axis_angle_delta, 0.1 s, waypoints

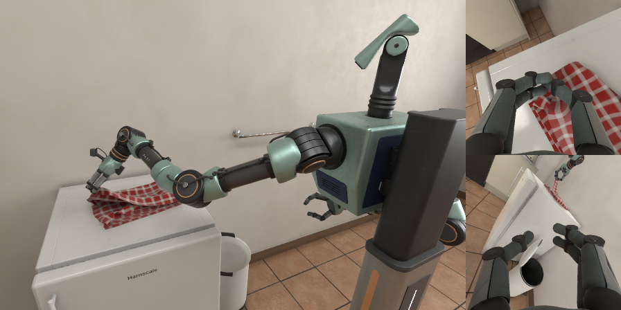R 277 -32 845, 32 94 -12, 70 -15 70, 30, tips 0 -24 145, 12 23 147, -12 23 146. L 517 768 974, 11 61 -78, 90 -39 -18, 0, tips 0 5 142, 12 4 135, -12 -1 136. Camera -395 687 1419, 83 -43 -35, -44 -90 4

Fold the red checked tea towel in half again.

right position: 0.0 0.0 0.0; rotation: -0.50 0.86 0.03 0.3; gripper: 3.0; thumb: 0.0 0.0 0.0; index: 0.0 0.1 -0.1; middle: 0.0 0.0 0.0
left position: 1.6 -0.8 2.1; rotation: -0.17 -0.14 0.98 2.0; gripper: 0.0; thumb: 0.0 -2.3 -1.7; index: 0.0 0.4 -0.1; middle: 0.0 0.9 -0.3
